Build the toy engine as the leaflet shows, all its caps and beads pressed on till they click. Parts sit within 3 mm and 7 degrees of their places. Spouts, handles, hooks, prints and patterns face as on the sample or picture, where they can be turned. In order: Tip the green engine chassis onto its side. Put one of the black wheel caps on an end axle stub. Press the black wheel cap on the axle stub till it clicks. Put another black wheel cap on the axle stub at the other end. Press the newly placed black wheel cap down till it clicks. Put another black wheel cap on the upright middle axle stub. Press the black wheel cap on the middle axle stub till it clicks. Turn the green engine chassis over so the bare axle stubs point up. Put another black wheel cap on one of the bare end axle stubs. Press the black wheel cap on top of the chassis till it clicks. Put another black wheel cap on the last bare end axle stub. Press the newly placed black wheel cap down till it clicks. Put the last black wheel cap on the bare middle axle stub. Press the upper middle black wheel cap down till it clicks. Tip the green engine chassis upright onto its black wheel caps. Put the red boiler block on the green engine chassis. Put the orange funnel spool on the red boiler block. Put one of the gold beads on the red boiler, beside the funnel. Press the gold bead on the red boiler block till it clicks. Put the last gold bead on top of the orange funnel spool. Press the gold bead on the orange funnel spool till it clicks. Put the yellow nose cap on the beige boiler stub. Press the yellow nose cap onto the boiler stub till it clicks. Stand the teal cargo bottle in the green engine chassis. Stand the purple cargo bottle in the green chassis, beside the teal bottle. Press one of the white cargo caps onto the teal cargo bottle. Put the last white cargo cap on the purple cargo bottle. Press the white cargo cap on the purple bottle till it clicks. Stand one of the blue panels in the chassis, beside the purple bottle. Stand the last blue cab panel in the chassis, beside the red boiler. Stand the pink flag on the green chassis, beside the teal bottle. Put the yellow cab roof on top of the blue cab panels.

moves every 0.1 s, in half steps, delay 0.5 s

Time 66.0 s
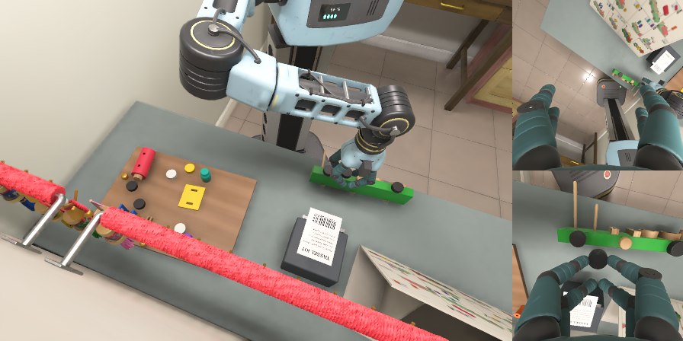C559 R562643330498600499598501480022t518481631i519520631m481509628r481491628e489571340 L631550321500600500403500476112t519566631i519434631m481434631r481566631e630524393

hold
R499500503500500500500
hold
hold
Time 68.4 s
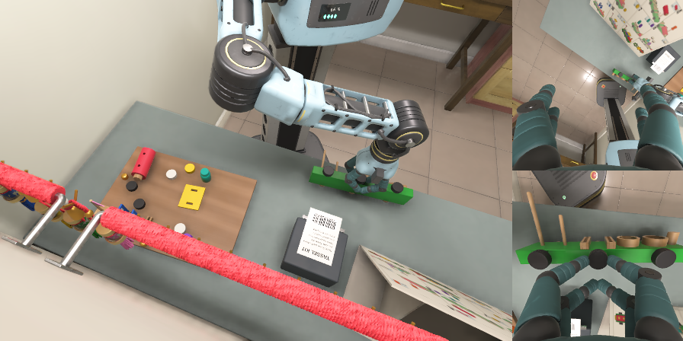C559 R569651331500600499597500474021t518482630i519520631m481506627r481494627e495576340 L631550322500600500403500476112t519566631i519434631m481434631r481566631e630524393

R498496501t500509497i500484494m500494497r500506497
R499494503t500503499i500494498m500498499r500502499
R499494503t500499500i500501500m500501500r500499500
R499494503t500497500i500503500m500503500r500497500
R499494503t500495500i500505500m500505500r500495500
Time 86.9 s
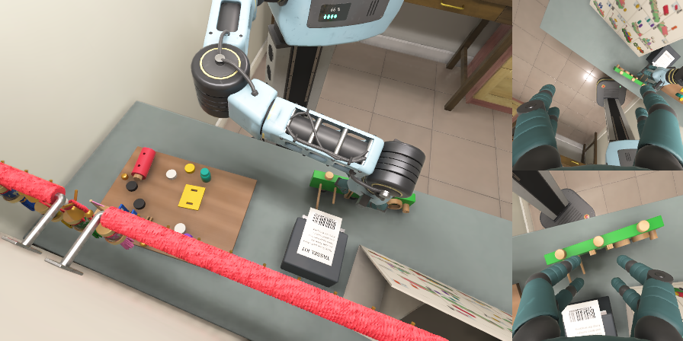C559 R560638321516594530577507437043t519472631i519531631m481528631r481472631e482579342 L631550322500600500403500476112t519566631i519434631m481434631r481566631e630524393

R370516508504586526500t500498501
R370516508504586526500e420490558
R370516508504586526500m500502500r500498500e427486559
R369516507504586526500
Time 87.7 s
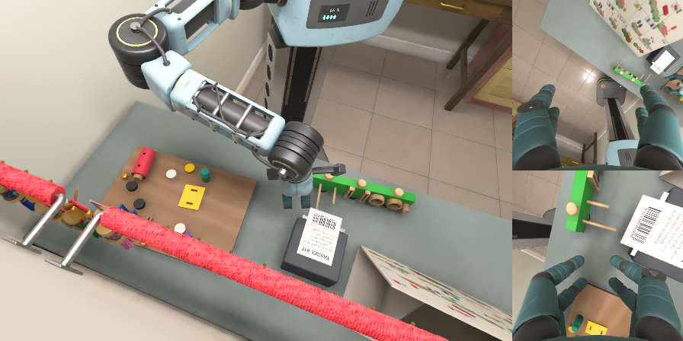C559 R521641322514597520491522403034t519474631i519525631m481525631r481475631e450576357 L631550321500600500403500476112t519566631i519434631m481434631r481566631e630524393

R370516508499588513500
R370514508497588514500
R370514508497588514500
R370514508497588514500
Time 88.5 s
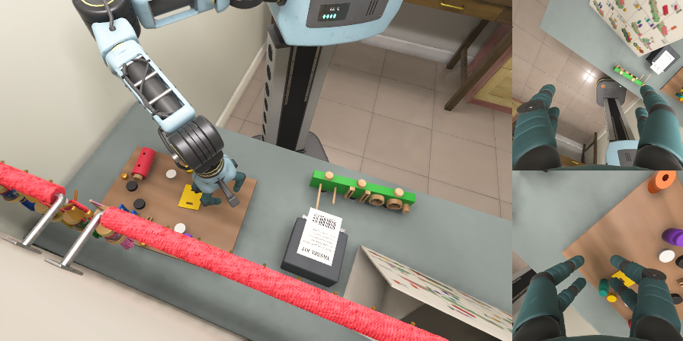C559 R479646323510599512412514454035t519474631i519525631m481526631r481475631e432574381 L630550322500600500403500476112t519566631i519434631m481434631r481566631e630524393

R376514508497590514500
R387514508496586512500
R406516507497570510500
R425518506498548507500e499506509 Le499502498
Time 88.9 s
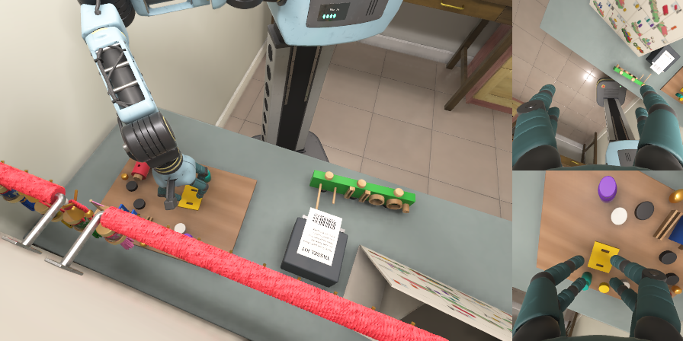C559 R458649324508599506400508501035t519474631i519525631m481526631r481475631e429573391 L630550322500600500403500476112t519566631i519434631m481434631r481566631e630524393

R452514504500528504500
hold
hold
hold
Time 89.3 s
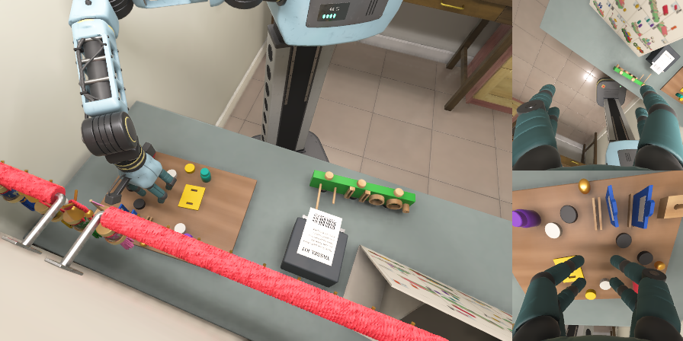C559 R439651325504600502412502547035t519474631i519525631m481526631r481475631e428572396 L630550322500600500403500476112t519566631i519434631m481434631r481566631e630524393

hold
hold
hold
hold
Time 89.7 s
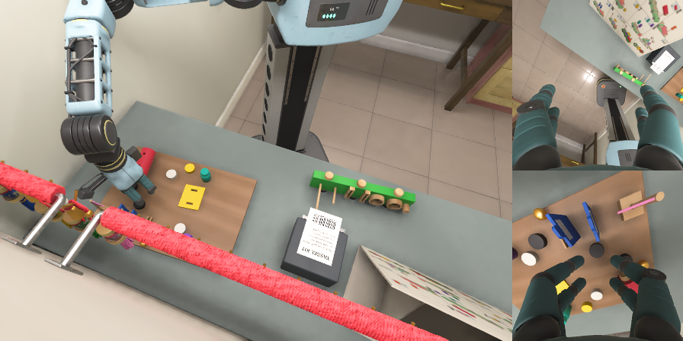C559 R431654325502600501421501561035t519474631i519525631m481526631r481475631e427573397 L630550321500600500403500476112t519566631i519434631m481434631r481566631e630524393

R503498503
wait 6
R505512502499500503500
R510528503
R510542503
R507546502
R504542500
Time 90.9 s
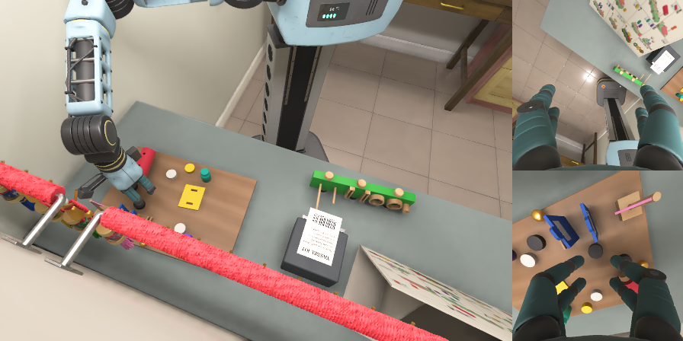C559 R431654325502600501421501561035t519474631i519525631m481526631r481475631e427573397 L630550321500600500403500476112t519566631i519434631m481434631r481566631e630524393

R503534501t500507500i500494500m500494500r500506500
R501522502t500502499i500498499m500497499r500503499
R501512504t500506498i500492498m500492498r500508498
Rt500505500i500495500m500495500r500505500
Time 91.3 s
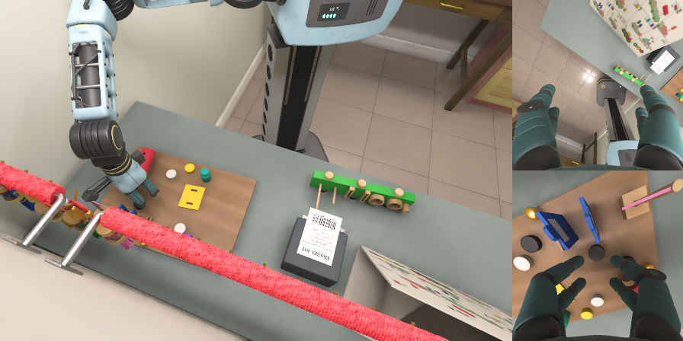C559 R432659325501600501421500561035t519474631i519525631m481526631r481475631e428573395 L630550322500600500403500476112t519566631i519434631m481434631r481566631e630524393

Rt500504501i500497501
Rt500498501i500503501m500497501r500502501
R501500502i500502500m500496501r500504501
Rt500504499i500493498m500496499r500504499
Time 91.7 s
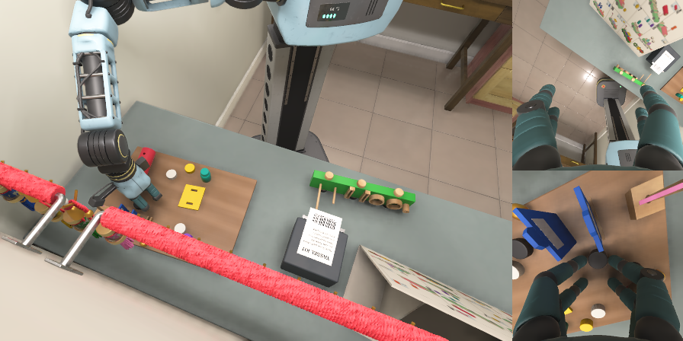C559 R433664325501600501421500561027t519478631i519521630m481522630r481479630e428574393 L630550321500600500403500476112t519566631i519434631m481434631r481566631e630524393

Rt500509497i500487496m500491496r500509496
Rt500512496i500483494m500488494r500512494
Ri500485495
Rt500511497i500485495m500494498r500506498
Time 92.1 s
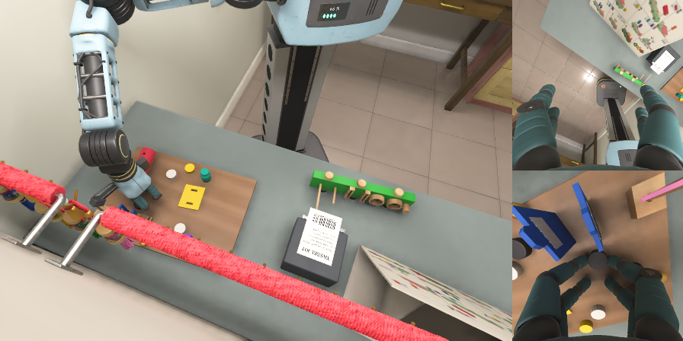C559 R433664325501600501421500561026t519479631i519522631m481517631r481483631e428574393 L631550322500600500403500476112t519566631i519434631m481434631r481566631e630524393

hold
R503496503t500510498i500486496m500499500r500502500
R510478503t500508498i500487496m500499500r500501500
R524460501500496500500i500488496m500501500r500499500
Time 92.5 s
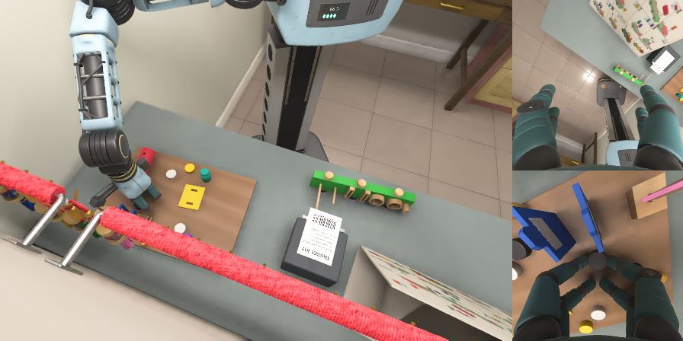C559 R433664325501600501421500561022t519481630i519519631m481507627r481493627e428574393 L631550321500600500403500476112t519566631i519434631m481434631r481566631e630524393

R550450502500476500500t500507498i500489497
R578452501500454500500t500506498m500502501r500498501
R608456500500432500500i500490497
R629456499500420500500
R642456500500414500500m500501500
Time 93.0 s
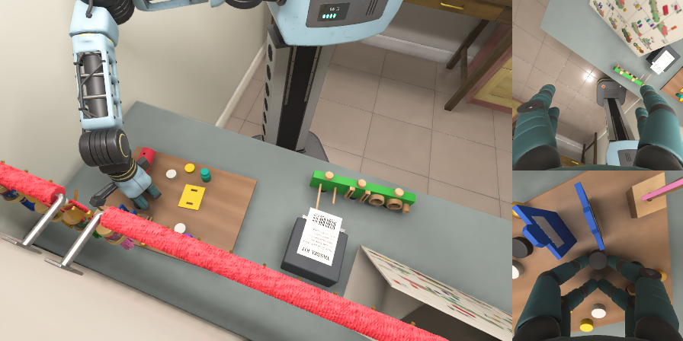C559 R434662325501600501420500560022t519482631i519520631m481507627r481493627e428573394 L630550321500600500403500476112t519566631i519434631m481434631r481566631e630524393

R649456501500412500500m500501500r500499500
R651454501500412500500t500505498
R653454502499412498500
R653456500499412498500
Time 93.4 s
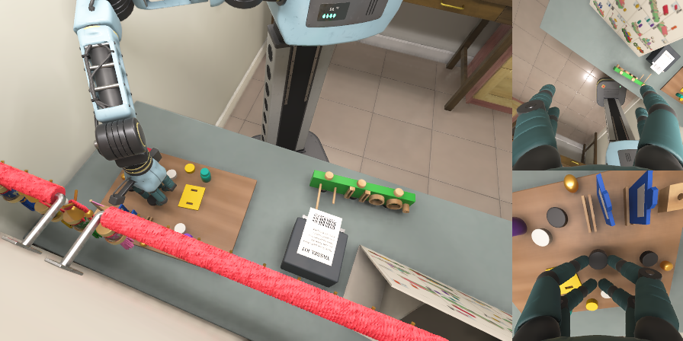C559 R448655325500600501406500534022t519482631i519520631m481509628r481491628e428573393 L631550322500600500403500476112t519566631i519434631m481434631r481566631e630524393

R653460502499412498500e538504412
R653464502500412500500
R653466500500412500500
R653472502500412500500
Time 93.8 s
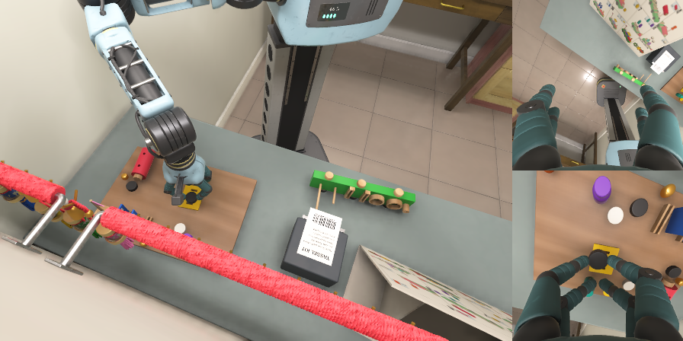C559 R472648324499600501401499486023t519481631i519520631m481509628r481490628e430574386 L630550322500600500403500476112t519566631i519434631m481434631r481566631e630524393

R653478502499412498500
R653484502499412498500
R651488501499412498500m500501500e602500410
R651492501500412500500e614496414
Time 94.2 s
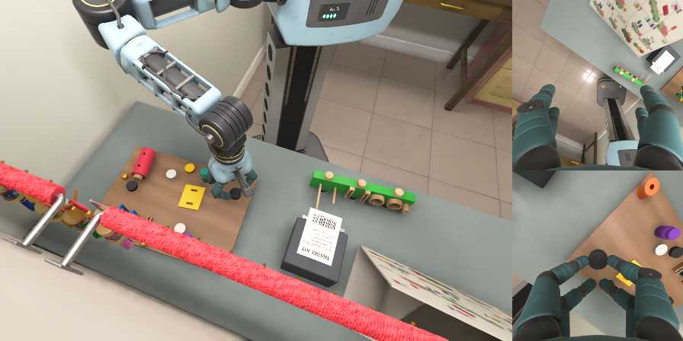C559 R496642324499600500419499442023t519481631i519520631m481510628r481490628e438575371 L630550321500600500403500476112t519566631i519434631m481434631r481566631e630524393

R651498501500412500500
R651504501500412500500
R651506501500412500500
R651510501500412500500
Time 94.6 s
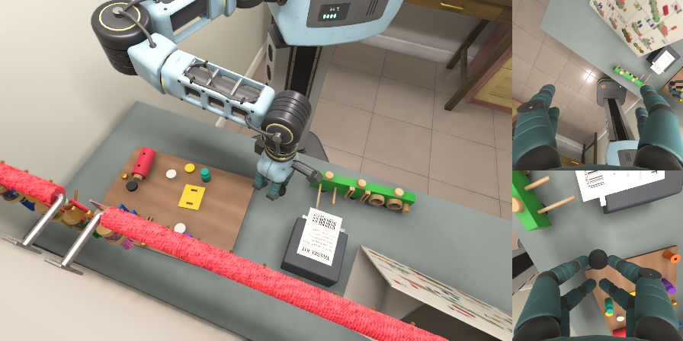C559 R520639324499600500455499411023t519481631i519520631m481510628r481490628e451575356 L631550321500600500403500476112t519566631i519434631m481434631r481566631e630523393

R653512502499412498500
R653512502499412498500e645506481
R651512501499412498500
R644512499497412499500
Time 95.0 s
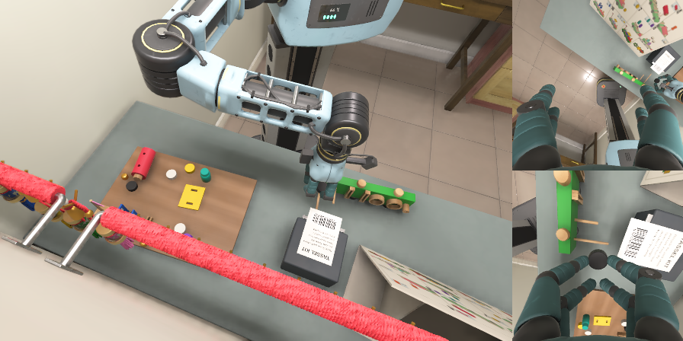C559 R543640323498600500502500400023t519481631i519520631m481510628r481490628e471576344 L631550321500600500403500476112t519566631i519434631m481434631r481566631e630524393

R634514501497414499500
R612516501499430498500
R586518500499450498500
R551514499
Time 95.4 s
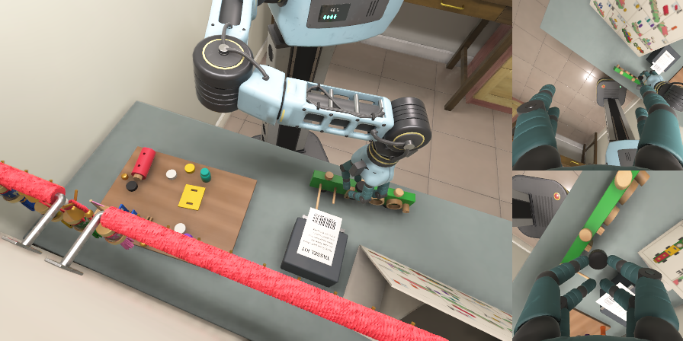C559 R567642323498600500548501412023t519481631i519520631m481510628r481490628e494577340 L631550321500600500403500476112t519566631i519434631m481434631r481566631e630524393

R525508499
hold
R500500500
hold
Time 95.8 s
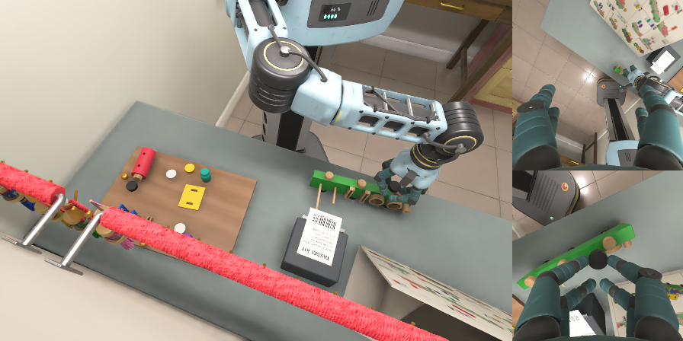C559 R587644323498600499579501439023t519481631i519520631m481510628r481490628e514579343 L631550322500600500403500476112t519566631i519434631m481434631r481566631e630524393

hold
hold
hold
R496500500
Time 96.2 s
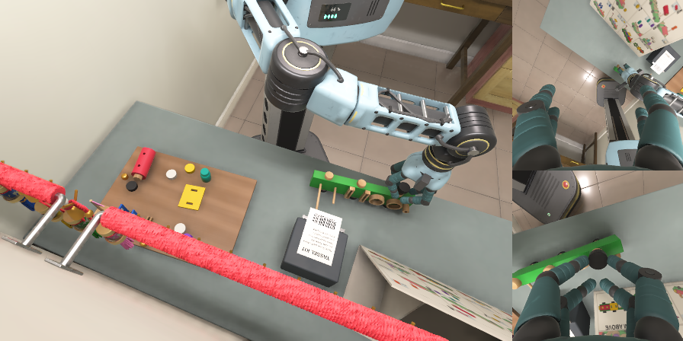C559 R590645323498600499582501443023t519481631i519520631m481510628r481490628e518580344 L631550322500600500403500476112t519566631i519434631m481434631r481566631e630524393

R494500500
hold
hold
hold
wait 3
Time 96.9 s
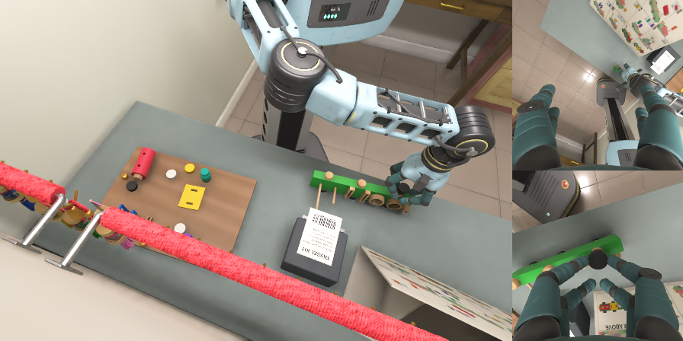C559 R590645322499600498582500443023t519481631i519520631m481510628r481490628e517580344 L631550322500600500403500476112t519566631i519434631m481434631r481566631e630524393

hold
R498508501t500508497i500484494m500495498r500504498
R498516501501500497500t500512496i500479491m500489495r500510495
R498520501i500478491
R496518501t500513496
R496516501
R496516501
R498516501
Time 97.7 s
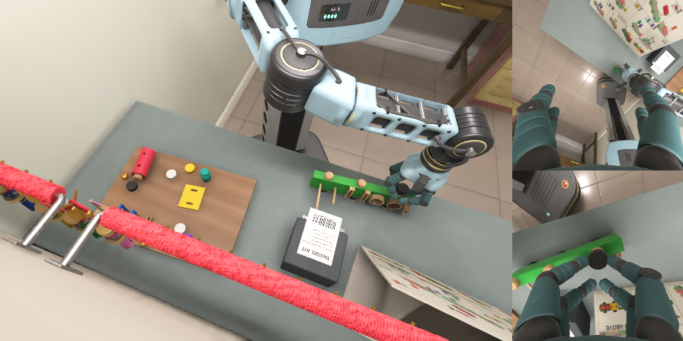C559 R590646322499600499582500443022t519482631i519519631m481507627r481493627e517580344 L631550322500600500403500476112t519566631i519434631m481434631r481566631e630524393

R499514503
hold
hold
hold
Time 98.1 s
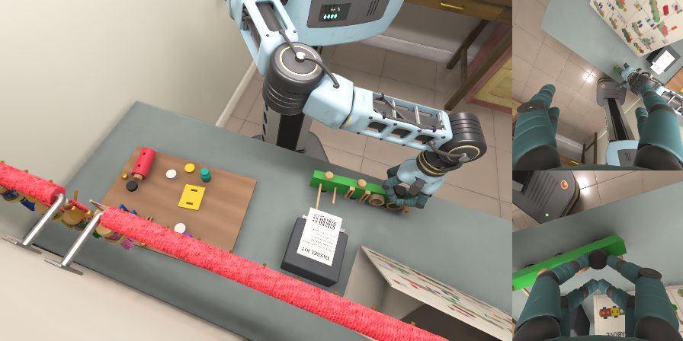C559 R589649322500600499582500443021t519482631i519519631m481506627r481494626e517582344 L631550322500600500403500476112t519566631i519434631m481434631r481566631e630524393

R498506501
hold
hold
R498500501
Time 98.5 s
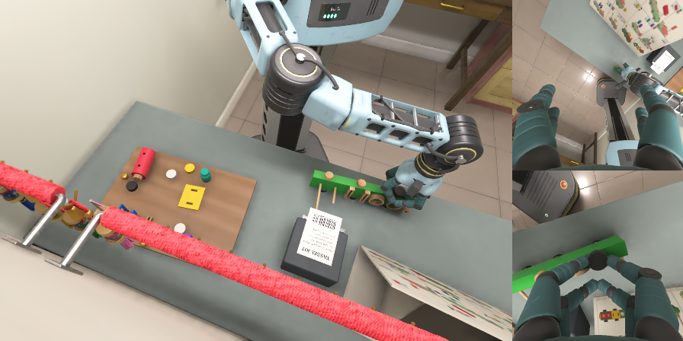C559 R589651322500600499582500443021t519482631i519519630m481506627r481494626e517583345 L631550322500600500403500476112t519566631i519434631m481434631r481566631e630524393

R498496501t500510497i500484494m500495498r500505498
R499494503t500503499i500495498m500498499r500502499
Rt500499500i500501500m500501500r500499500
R499496503t500497500i500503500m500503500r500497500
R498494501t500495500i500505500m500505500r500495500
R496486501i500504500
R496478501t500498500i500502500m500507501r500493501e501484497
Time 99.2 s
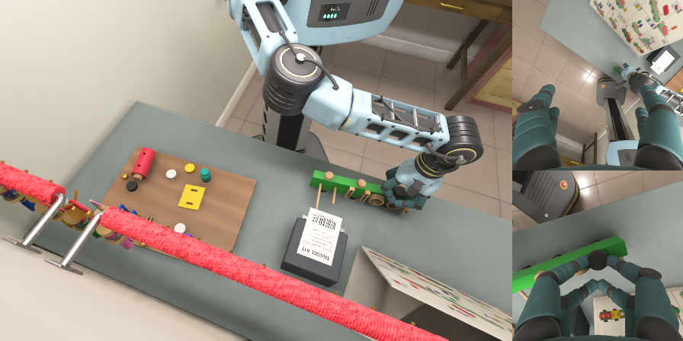C559 R589650322500600499582500443021t519481631i519519630m481506627r481494627e517583344 L631550322500600500403500476112t519566631i519434631m481434631r481566631e630524393

R498474501m500509503r500491503
R498474501t500506500i500495500m500503504r500497504
R499482503t500512500i500489500m500496503r500504503
Rt500512500i500489500
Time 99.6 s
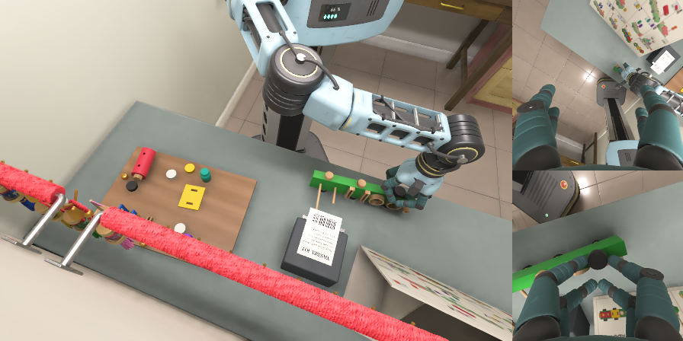C559 R590650322500600499582500443029t519477631i519523631m481510627r481490627e517582344 L631550322500600500403500476112t519566631i519434631m481434631r481566631e630524393

R499498503t500505500i500490500m500497501r500503501
Rt500504500i500496500m500497500r500503500
R498504501i500496500
Rt500504498i500497498m500495498r500505498
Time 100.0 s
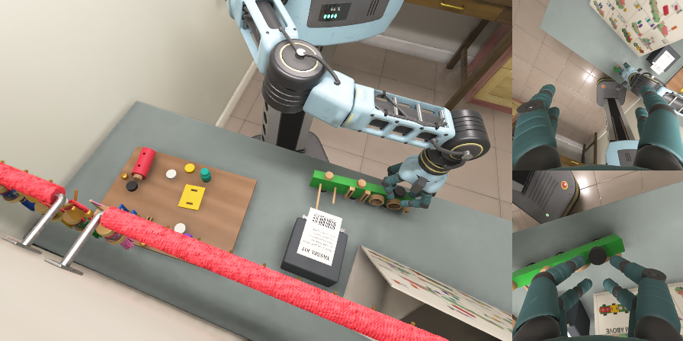C559 R589646322500600499582500443027t519479631i519522631m481516630r481484630e517580344 L631550322500600500403500476112t519566631i519434631m481434631r481566631e630523393

R496504501t500501500i500498500m500499500r500501500
R497504503t500503499i500496499m500495499r500504499
R497508503t500506498i500492497m500492497r500508497
R499514503t500499501i500502501m500502501r500498501
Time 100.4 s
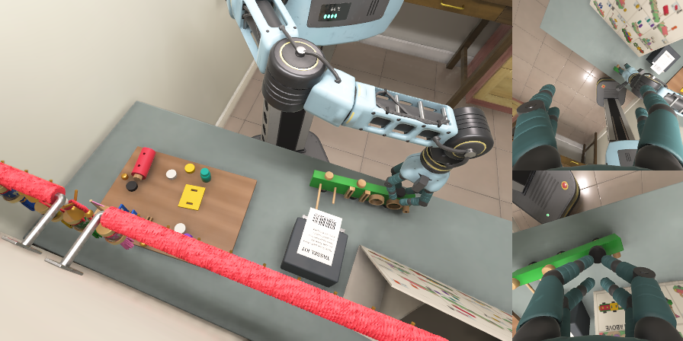C559 R590646322500600499582500443008t519488631i519512631m481511631r481489631e517580344 L631550322500600500403500476112t519566631i519434631m481434631r481566631e630523393

R498518501i500502501r500497501
R498520501i500503502
R498524501
R498528501i500503502
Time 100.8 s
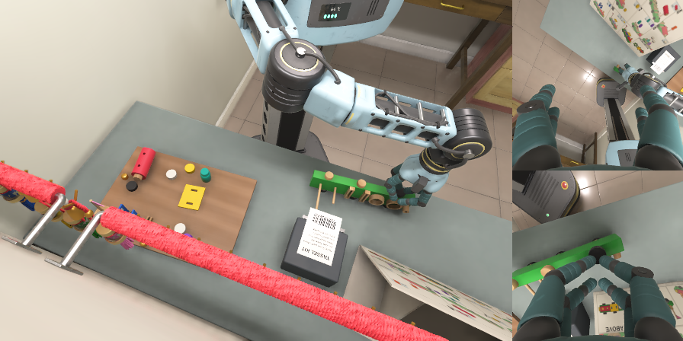C559 R589646322500600499582500443002t519491630i519509630m481508630r481492630e517580344 L631550322500600500403500476112t519566631i519434631m481434631r481566631e630523393

R498528501t500496502i500503502
Rt500495502i500504502
R498528501i500504503
Rt500494503
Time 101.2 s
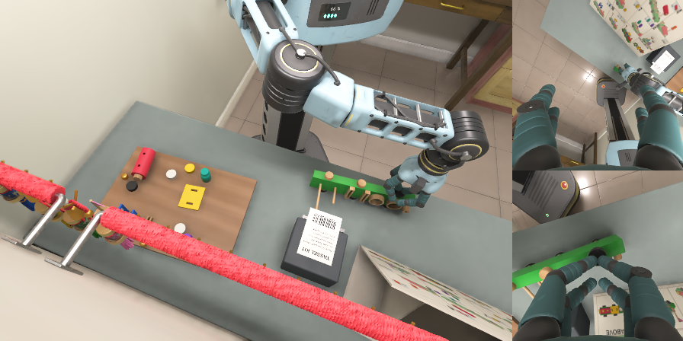C559 R589648322500600499582500443000t518492630i519508630m481510631r481490631e517581344 L631550322500600500403500476112t519566631i519434631m481434631r481566631e630523393

R498528501t500495502i500504502m500499499
Rt500500501i500498500m500494498r500505498
R498526501t500503499i500494498m500490496r500509496
R498518501t500504499i500492497m500489495r500510495
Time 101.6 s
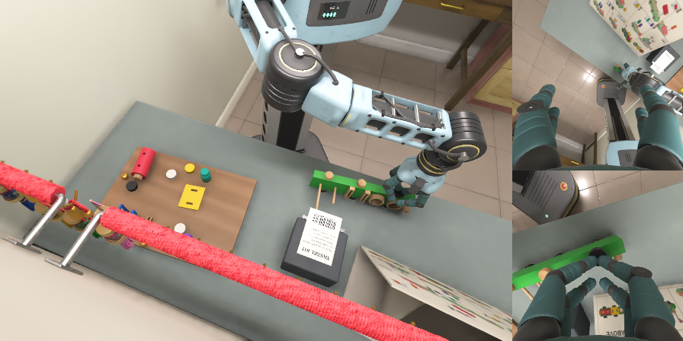C559 R589648322501600500582499443000t518492629i519508629m481510631r481490631e517581344 L631550322500600500403500476112t519566631i519434631m481434631r481566631e630524393

R498508501r500509496
R498496501t500504499
R496486501m500492496
R479474502t500498500i500500499m500498498r500502498
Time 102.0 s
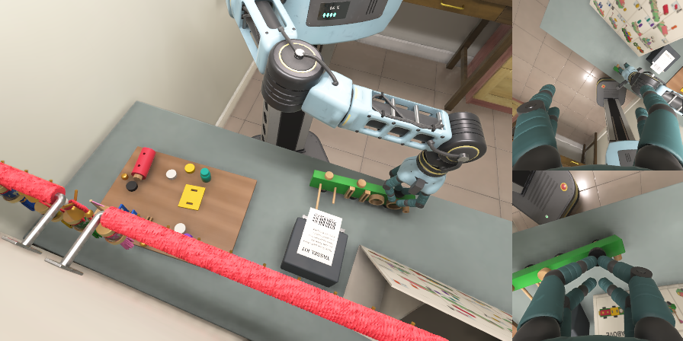C559 R590648322501600500582499443000t518492629i519508629m481507630r481493630e517582344 L631550322500600500403500476112t519566631i519434631m481434631r481566631e630524392

R455466505498498501500t500489502i500511502m500511501r500490501
R409468508498492501500t500482502i500519502m500519502r500482502e407476477
R367476507500488500500i500518502m500518502r500482502e366476478
R337486506500486500500i500513501
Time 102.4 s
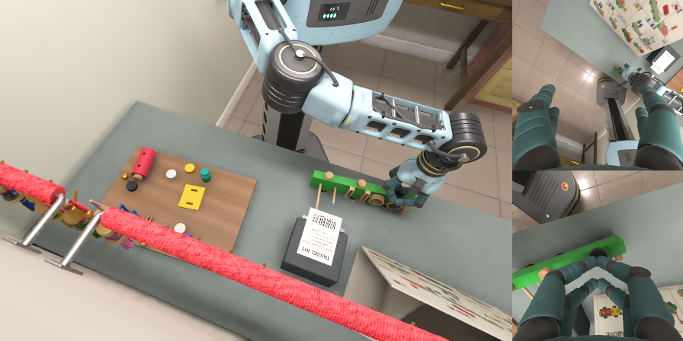C559 R589648322500600500582500443000t518493629i519505629m481506629r481494629e517581344 L631550321500600500403500476112t519566631i519434631m481434631r481566631e630524393

R321490509501484502500
R315492511501484502500
R313492512501484502500
R313492512503486501500m500501500e337490556
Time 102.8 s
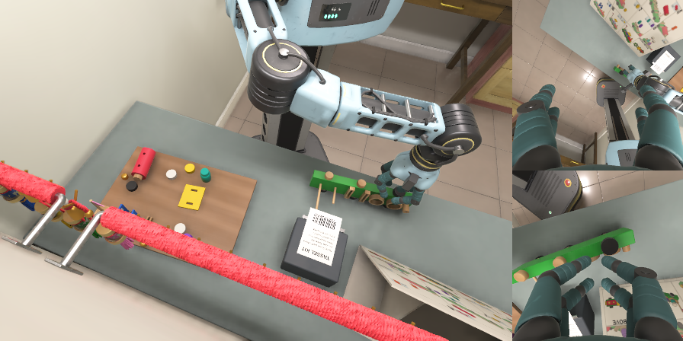C559 R579643323500600498584499445025t518478631i519520630m481520631r481481631e504578341 L631550322500600500403500476112t519566631i519434631m481434631r481566631e630523393

R315494511503486503500e344486573 Le499500496
R315498511501486504500e352486587
R315502511501484502500e362492602
R315504511501484502500e373494615
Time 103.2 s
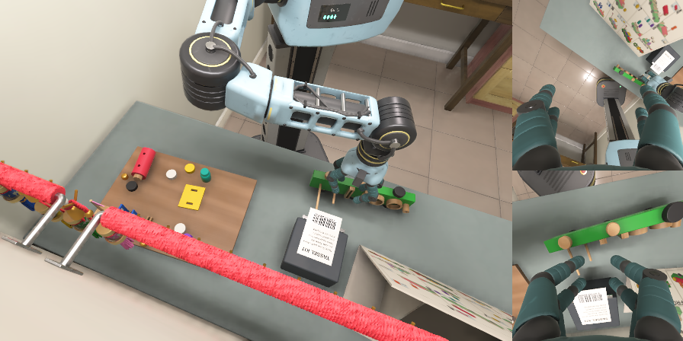C559 R551642323501600498588498453035t518475631i519526631m481525631r481475631e476576343 L631550321500600500403500476112t519566631i519434631m481434631r481566631e630524393

R315506511501484502500
R315508511501486504500
R316512513501486504500
R315516511501486502500
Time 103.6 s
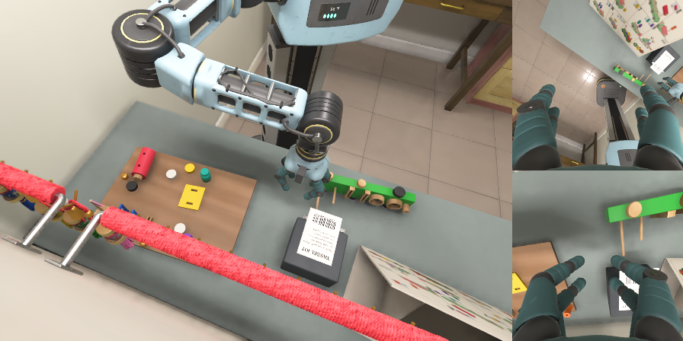C559 R522641325500600498592499460035t518475631i519526631m481526631r481474631e452574356 L631550322500600500403500476112t519566631i519434631m481434631r481566631e630524393

R315518511501484502500
R315520511499484503500
R315522511499484503500
R315524511499486503500e485498577
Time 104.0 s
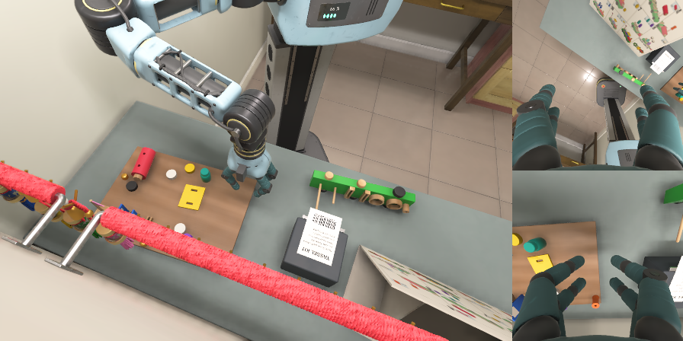C559 R493642326501600498595499467035t518475631i519526631m481526631r481474631e435574375 L630550322500600500403500476112t519566631i519434631m481434631r481566631e630523393

R315524511499486503500e490500562
R317524510499486503500e494502543
R323524510499486503500e496504527 Le501500497
R351524510500488504500
